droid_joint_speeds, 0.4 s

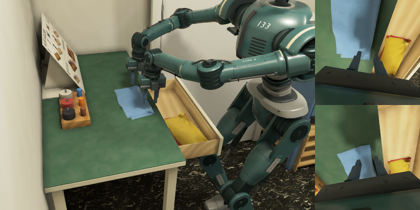R joints 50 58 -62 96 68 -83 -56, 462 -333 829, 5 1 -100, -100 0 -5, 38. L joints 72 -18 -93 52 -107 81 -19, 450 -159 829, 5 0 -100, -100 0 -5, 36. Torso joints 399. Base. Camera 798 952 1583, -27 -79 -55, -95 30 4

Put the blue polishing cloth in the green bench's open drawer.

[-0.01, -0.01, -0.01, -0.02, -0.01, 0.02, 0.00, 0.65, -0.02, -0.01, -0.01, -0.03, -0.01, -0.02, -0.01, 0.67, 0.000, 0.000, 0.000, 0.000]
